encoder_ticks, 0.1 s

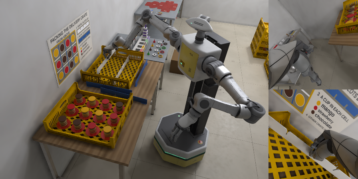R joints 70 98 -108 105 28 -37 105, 582 -638 906, 10 -7 -99, 81 -57 12, 0, tips 17 42 134, 25 57 135, 6 55 135, -11 46 60. L joints -5 80 15 127 63 -77 43, 506 521 1031, 0 0 -100, -99 -17 0, 104, tips 9 10 133, 25 -112 135, 6 -113 135, -11 -113 131. Torso joints 704. Base. Camera 1105 1173 2032, -32 -71 -63, -92 40 2
2840,3160,814,3244,2371,1626,3237,0,17,42,134,25,57,135,6,55,135,-11,46,60,1987,2955,2221,3498,2760,1176,2543,104,9,10,133,25,-112,135,6,-113,135,-11,-113,131,704,0,0,2048

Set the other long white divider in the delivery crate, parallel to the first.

2763,3121,830,3200,2269,1656,3332,0,14,57,128,23,49,132,6,49,132,-11,46,61,1987,2955,2220,3498,2759,1176,2543,104,9,10,133,25,-112,135,6,-113,135,-11,-113,131,704,0,0,2048
